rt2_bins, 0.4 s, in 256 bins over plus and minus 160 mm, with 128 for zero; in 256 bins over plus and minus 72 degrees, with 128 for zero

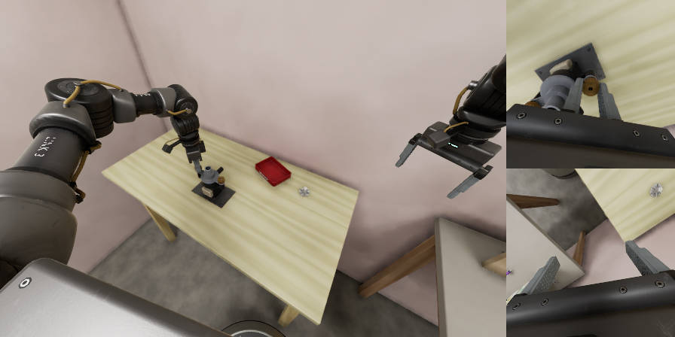R 558 -282 331, 0 0 -100, 64 77 0, 110. L 595 411 125, 0 0 -100, 79 62 0, 25. Base. Camera 128 25 675, 68 21 -71, 30 -95 0

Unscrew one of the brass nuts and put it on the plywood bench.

0 128 128 128 128 128 128 0 128 128 128 128 128 219 220 128 128 128
